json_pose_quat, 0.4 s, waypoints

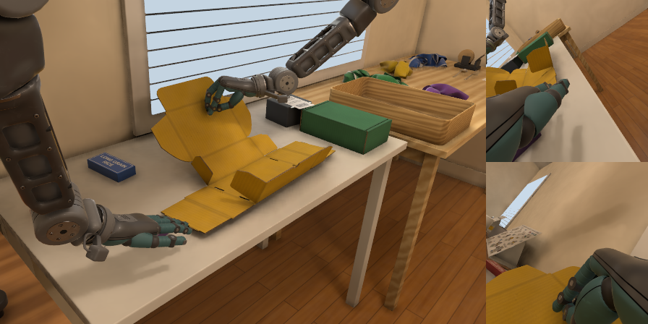R 286 -88 882, 40 55 -73, 42 60 68, 0, tips 14 50 116, 25 48 125, 4 48 124, -12 51 122. L 39 336 750, -1 -15 -99, 1 99 -15, 30, tips 55 -104 74, 27 -143 97, 4 -154 102, -17 -145 98. Base. Camera -450 680 1271, 56 -69 -46, -77 -64 4
{"right": {"position": [0.286, -0.088, 0.882], "rotation": [0.115, 0.282, 0.887, 0.347], "gripper": 0.000, "thumb": [0.014, 0.050, 0.116], "index": [0.025, 0.048, 0.125], "middle": [0.004, 0.048, 0.124], "ring": [-0.012, 0.051, 0.122]}, "left": {"position": [0.039, 0.336, 0.750], "rotation": [0.006, -0.004, -0.997, 0.073], "gripper": 0.030, "thumb": [0.055, -0.104, 0.074], "index": [0.027, -0.143, 0.097], "middle": [0.004, -0.154, 0.102], "ring": [-0.017, -0.145, 0.098]}, "base": [0.000, 0.000, 0.000]}

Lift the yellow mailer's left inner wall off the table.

{"right": {"position": [0.311, -0.088, 0.858], "thumb": [0.009, 0.041, 0.120], "index": [0.027, 0.051, 0.126], "middle": [0.004, 0.050, 0.126]}, "left": {"position": [0.040, 0.335, 0.728], "rotation": [0.006, -0.004, -0.997, 0.072], "index": [0.027, -0.143, 0.096], "middle": [0.004, -0.154, 0.101], "ring": [-0.017, -0.144, 0.098]}}
